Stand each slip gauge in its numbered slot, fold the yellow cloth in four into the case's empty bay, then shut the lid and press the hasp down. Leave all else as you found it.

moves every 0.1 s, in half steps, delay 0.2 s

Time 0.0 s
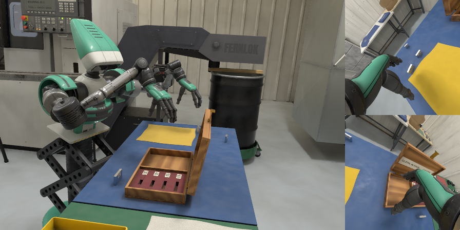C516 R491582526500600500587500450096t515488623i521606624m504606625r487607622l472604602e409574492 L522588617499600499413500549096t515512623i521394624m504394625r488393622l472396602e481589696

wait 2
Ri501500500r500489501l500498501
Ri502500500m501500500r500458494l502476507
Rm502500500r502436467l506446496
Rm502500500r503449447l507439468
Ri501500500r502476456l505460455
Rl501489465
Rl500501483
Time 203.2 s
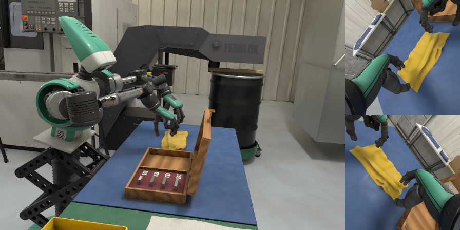C516 R495607547500600500594500533050t515514624i524580626m507579625r490540566l479540560e429560465 L504606596500600501418500558051t515486624i524420625m506420625r490460566l479461560e450567688

R494492513500464500500 L515494484500536500500
R494492513501464502500 L514494486500536500500
R495494515501462502500e503500501 L514494484500536500500
R495496515500462500500 L514496484500536500500e517498483
R497496514500464500500 L514496484500536500500
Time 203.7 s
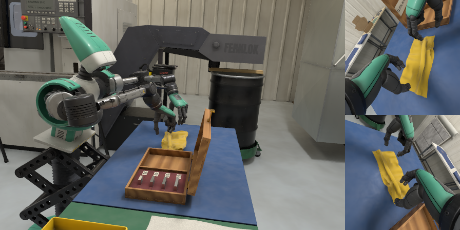C516 R494605551500600500577500563050t515514624i524580626m507579625r490540566l479540560e429562464 L508605592500600500443500582051t515486624i524420625m506420625r490460566l479461560e454568685

R497494516502464499500 L511496483499536498500
R496496523502462499500 L510496475500536500500
R495496527500462500500 L512496468500536500500
R498498537500464500500 L511498460500536500500
R501498544500464500500 L508500452500536500500
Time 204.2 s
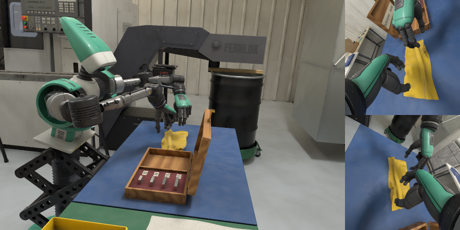C516 R492604556500600500551500586050t515514624i524580626m507579625r490540566l479540560e433564467 L512603585500600500474500597051t515486624i524420625m506420625r490460566l479461560e461569677

R501500549500464500500e539502537 L503502450500534500500
R502502546500466500500e537502538 L500504453499532498500
R502502540500472500500 L498502460499528498500
R501502532500478500500 L497502469500522500500
R501500521502486499500 L499500479500514500500
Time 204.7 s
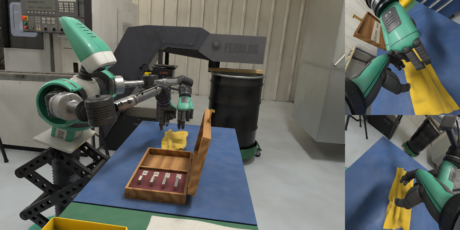C516 R493604569500600500521500598050t515514624i524580626m507579625r490540566l479540560e443565477 L513604573500600500506500600051t515486624i524420625m506420625r490460566l479461560e469571663

R500502511502492499500 L498500488500508500500
R499500504 L498500494
hold
hold
hold
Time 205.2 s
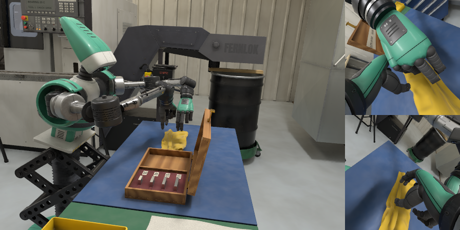C516 R493605572500600500513500599050t515514624i524580626m507579625r490540566l479540560e446567479 L513604570500600500513500599051t515486624i524420625m506420625r490460566l479461560e471571659

R504516501 L505516502
R513534500498498501500 L512534504500498500500e499508503
R517544500498496501500 L517544505500496500500
R517544500500496500500 L518544502
R513540500 L511538502500498500500
R506530500e501508502 L507530502
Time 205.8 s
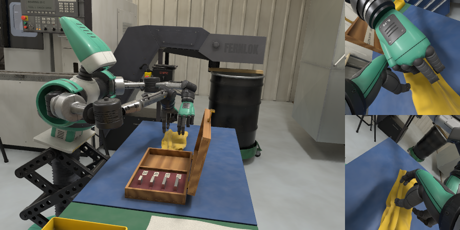C516 R496612572500600500512500599050t515514624i524580626m507579625r490540566l479540560e447571481 L516612570500600500511500599051t515486624i524420625m506420625r490460566l479461560e471574659

R502524499 L503526501
R500524500 L498526501
R500526500 L498524501
R500520500 L500518500
R500510500 L500512500
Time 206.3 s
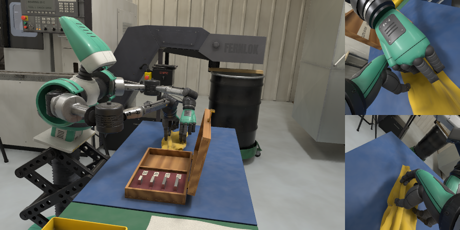C516 R498621572500600500511500599050t515514624i524580626m507579625r490540566l479540560e447574481 L517620571500600500511500599051t515486624i524420625m506420625r490460566l479461560e470578659

hold
L500508500500500500500
Li500500501m500500501
Rt500503500i500497500m500498500 Lt500497500i500502501m500502501
R500506500t500505500i500495500m500495500 L501506502t500495500i500505500m500504500
Ri500495500 L501506502i500505500m500505500
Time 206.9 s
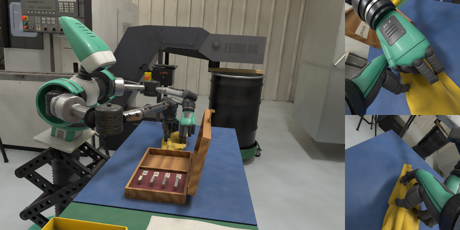C516 R498622572500600500511500599050t515514624i524579626m507579625r490540566l479540560e447574481 L517621570500600500510500599050t515486624i523421626m506421625r490460566l479461560e470578659

R499508498t500505500i500495500m500495500 Lt500495500i500506500m500505500
Rt500504500i500495500m500495500 Li500505500m500505500
Rt500504500i500495500m500495500 Lt500496500i500505500m500505500
Rt500505500i500495500m500495500 Lt500496500i500506500m500505500
Ri500495500m500495500 Lt500495500i500505500m500505500
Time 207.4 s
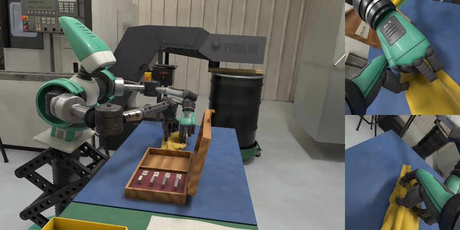C516 R498622572500600500511500599038t515519625i524572625m507571625r490540566l479540560e447574481 L517621570500600499510500599038t515481624i523428626m506429625r490460566l479461560e470578659

Rt500505500i500495500m500495500 Li500506500m500505500
Rt500505500i500495500m500495500 Lt500495500i500506500m500505500
Rt500506500i500495500m500495500 Lt500495500i500506500m500505500
Rt501506500i500495500m500495500 Lt500495500i500506500m500505500
R502506499t501506500i500495500m500495500 Lt500495500i500506500m500505500
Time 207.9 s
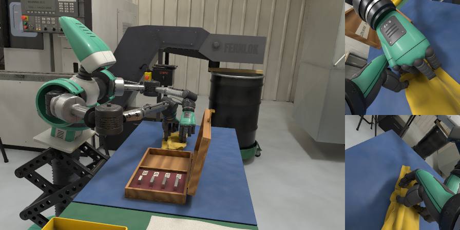C516 R498622572500600500511500599025t514525625i524565625m507564625r490540566l479540560e447574481 L517621570500600499510500599024t515475625i524436626m506436625r490460566l479461560e470578659

Rt501506500i500495500m500495500 Lt501494500i500506500m500505500
Rt500506500i500495500m500495500 Lt501494500i500506500m500505500
Rt500507499i500495500m500495500 Lt500494500i500506500m500505500
Rt500507499i500494500m500495500 Lt500494500i500506500m500505500
Rt500507500i500494500m500495500 Lt500494500i500506500m500505500
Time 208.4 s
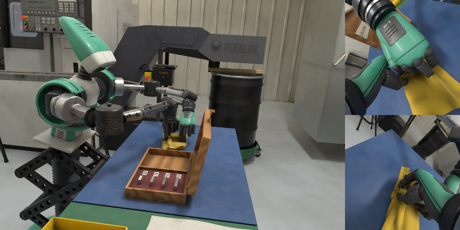C516 R498622572500600500511500599011t515531625i524558626m507557625r490540566l479540560e447574481 L517621570500600500510500599009t515468625i524445626m506444625r490460566l479461560e470578659

Ri500493500m500494500 L501504502t500493500i500507499m500505500
R499500498t501501499i499492498m500493499 L501498502t500493499m500506499
R499492498t501506498i499494498m499497498 L502490499t500496499m500506499
R500476500t501513497i498494498m499495497r500500499l500500499 L502472499t500491498m500503498
R498458501t502519495i498493498m499494496r500500497l500500497 L500456500t501485496i498506498m499505497r500500498l500500498
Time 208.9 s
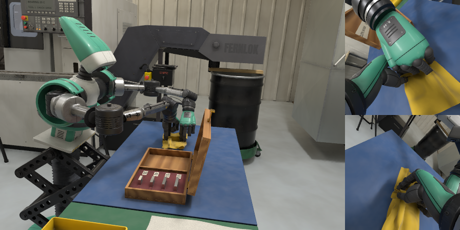C516 R498621572500600500511500599005t515532625i524551626m507552626r490540566l479540560e447574481 L517620570500600500511500599002t515466626i525450626m507448626r490460566l479461560e470578659

R498448501t502522493i497491497m499491496l501500497e501474502 L498448501t502479493i497509497m499507495r500500497e502474499
R498448501r500500497e501472502 L500448500t502479492i496510496m499509495l501500497e501472497
R500458500i497491496r500500497l501501498 L502458499t501479492r500500497
R500470500l501500498 L500470500r500500497l501500498
Rr500500497l500500498 L500486500r500500497l500500498
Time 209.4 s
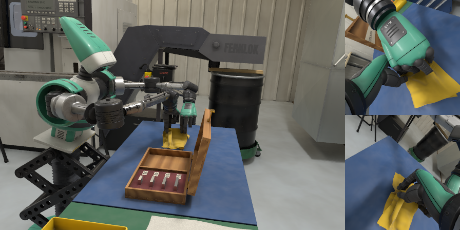C516 R498609572500600500511500599002t514535625i524551626m506553626r490540562l479540556e447568482 L517608570500600500511500599000t515464625i524450626m507448626r490460563l479461557e471572659

R500496500r500500497l500500498 L500496500r500500497l500500498
Rl500500498 Lr500500497l500500498
Rr500501497l500501498 Ll500499498
Rl500501498 Lr500499497l500499498
R497496499 L500496500l500499498
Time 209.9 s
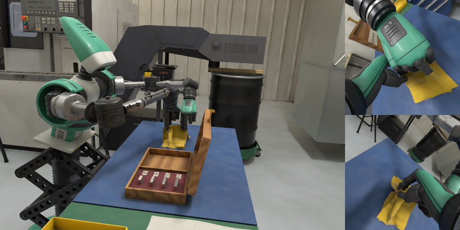C516 R498607572500600500511500599002t514535625i524551626m506554626r490540559l479540553e447568482 L517606570500600500511500599000t515464625i524450626m507448626r490460559l479460553e471571658

R499478496r500501499l500501499 L499478498
R498454494l500501499 L498454494r500499499l500499499
R497428491r500501499 L498430490
R495414487r500501499e495462504 L497414486r500498499e504458477
R498416488e495460504 L498416488e501458478
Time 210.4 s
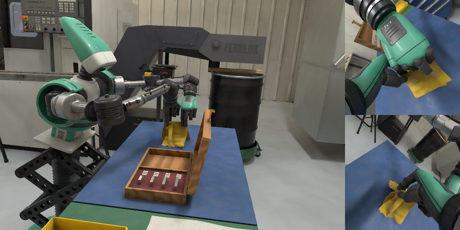C516 R497598570500600500511500599002t514535625i524551626m506554626r490542557l478542551e447565482 L517597569500600500511500599000t515464625i524450626m507448626r490459557l478459551e471568656

R497428491r499501499 L498430490e501466478
R498450494 L500452494
R499470496 L499468496
R499486498 L499486498
L499496498
